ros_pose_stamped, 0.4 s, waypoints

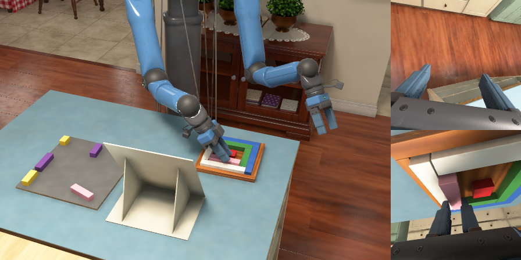R 629 27 53, 28 56 -78, -89 45 0, 22. L 599 402 106, 60 22 -77, 62 -74 27, 94. Base. Camera 1862 -330 1031, -81 16 -56, 18 98 2
right_pose: {position: {x: 0.6291, y: 0.0274, z: 0.0528}, orientation: {x: -0.494, y: 0.804, z: 0.173, w: 0.281}}
right_gripper: {position: 0.0223}
left_pose: {position: {x: 0.5989, y: 0.4021, z: 0.1058}, orientation: {x: 0.867, y: 0.363, z: 0.341, w: 0.015}}
left_gripper: {position: 0.0940}
base: {forward: 0.0000, left: 0.0000, turn_left: 0.000}

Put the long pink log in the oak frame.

right_pose: {position: {x: 0.6290, y: 0.0255, z: 0.0470}, orientation: {x: -0.493, y: 0.802, z: 0.177, w: 0.286}}
right_gripper: {position: 0.0353}
base: {forward: 0.0000, left: -0.0001, turn_left: 0.000}
